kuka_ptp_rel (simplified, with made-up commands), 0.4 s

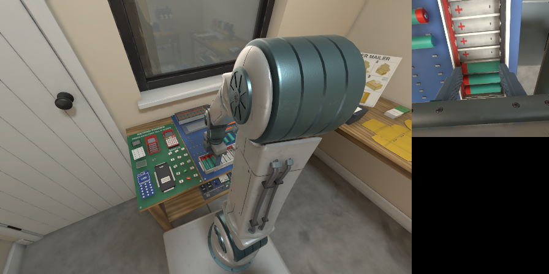R joints -2 1 -13 139 0 41 75, 353 -58 39, 0 0 -100, -100 -7 0, 56. Torso joints 357. Base. Camera -2 121 586, 64 -25 -72, -37 -93 0

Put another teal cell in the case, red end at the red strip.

PTP_REL {A1 0.02, A2 0.27, A3 0.01, A4 0.18, A5 0.08, A6 -0.44, A7 -0.53}
GRIP(43.8)
